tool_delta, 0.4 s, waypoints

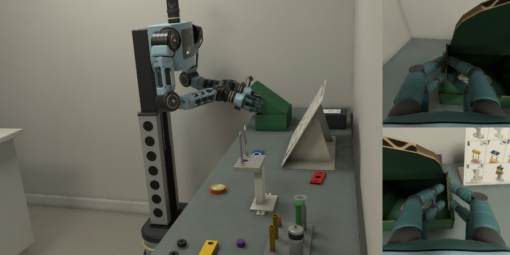R 300 488 2040, 89 33 -31, -34 3 -94, 7, tips 18 -11 131, 19 12 131, -19 14 132, -19 -10 130. L 368 488 2233, 92 28 -29, -29 -3 -96, 0, tips 19 7 131, 19 -7 131, -19 -8 131, -19 7 130. Base. Camera 610, -2 27 96, 100 8 0

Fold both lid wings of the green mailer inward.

R501506452502496500509t500496500i500504499m500503499r500493501 L500500500500500500500t500491496i500514493m500515493r500490496 B500500500
